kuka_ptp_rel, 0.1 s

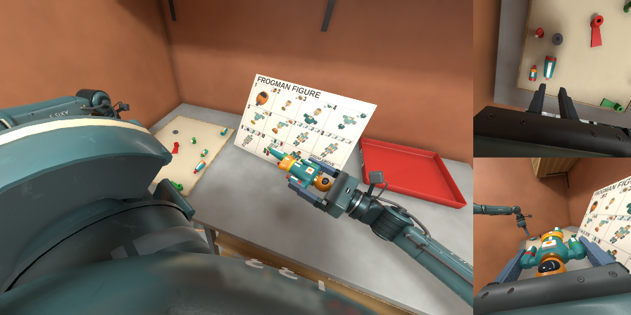R joints 62 14 -92 75 3 36 -121, 438 174 155, -11 99 6, 99 11 0, 102. L joints 93 126 -105 92 -91 71 -7, 141 678 82, 11 4 -99, 44 -90 1, 26. Torso joints 394. Base. Head 47 44. Camera 85 60 525, 49 53 -69, 73 -68 0

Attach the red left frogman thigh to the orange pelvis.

R: PTP_REL {A1 0.00, A2 0.03, A3 0.01, A4 0.08, A5 -0.01, A6 -0.05, A7 -0.01}
R: GRIP(91.6)
L: PTP_REL {A1 0.18, A2 -0.39, A3 -1.10, A4 -0.92, A5 0.29, A6 -0.84, A7 -0.18}
